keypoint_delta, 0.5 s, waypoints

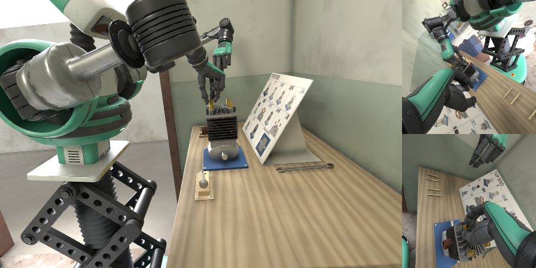R 20 132 807, 0 100 0, 65 0 76, 19, tips 15 29 124, 24 64 125, 7 64 125, -10 40 66, -21 39 59. L 77 65 1023, 0 100 0, 34 0 94, 20, tips 15 -30 124, 24 -65 126, 7 -64 125, -10 -40 66, -21 -39 59. Base. Camera 347, -3 30 95, 100 9 0

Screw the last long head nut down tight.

R503501500538501500465501501t500505500i500497500m500495500r500500500l500500500 L500500501t500500501i501500500m500500500r500500500l500500499 B500500500
